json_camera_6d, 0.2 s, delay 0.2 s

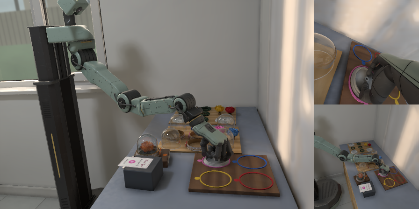R 236 223 1102, 8 96 27, 78 11 -61, 15, tips 22 32 129, 24 78 131, 8 52 83, -14 50 73. Base. Camera 550, -8 -96 -27
{"arm": {"position": [0.236, 0.223, 1.102], "rotation": [0.616, -0.259, 0.744, 0.783, 0.108, -0.612], "gripper": 0.015, "thumb": [0.022, 0.032, 0.129], "index": [0.024, 0.078, 0.131], "middle": [0.008, 0.052, 0.083], "ring": [-0.014, 0.050, 0.073]}, "base": [0.000, 0.000, 0.000]}

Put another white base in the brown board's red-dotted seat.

{"arm": {"position": [0.235, 0.219, 1.101], "rotation": [0.615, -0.259, 0.745, 0.784, 0.107, -0.611], "gripper": 0.014, "thumb": [0.022, 0.033, 0.129], "index": [0.024, 0.079, 0.131], "middle": [0.008, 0.053, 0.089], "ring": [-0.014, 0.048, 0.079]}, "base": [0.000, 0.000, 0.000]}
